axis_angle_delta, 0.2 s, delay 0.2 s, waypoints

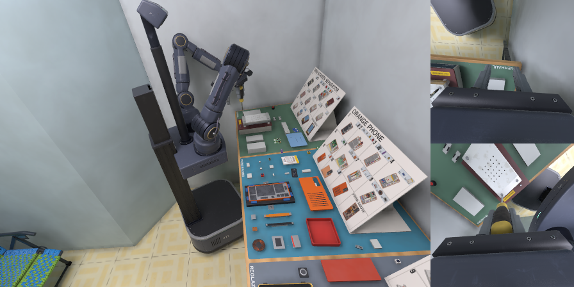R 375 27 231, 0 0 -100, -89 -46 0, 29. L 365 222 122, 0 0 -100, 42 91 0, 44. Base. Camera -142 -1081 766, 21 79 -57, 91 -37 -19

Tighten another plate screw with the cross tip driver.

right position: 0.1 0.0 -0.7; rotation: 0.00 0.00 1.00 28.0; gripper: 0.0
left position: 0.0 -0.1 0.0
base: 0.0 0.1 0.0
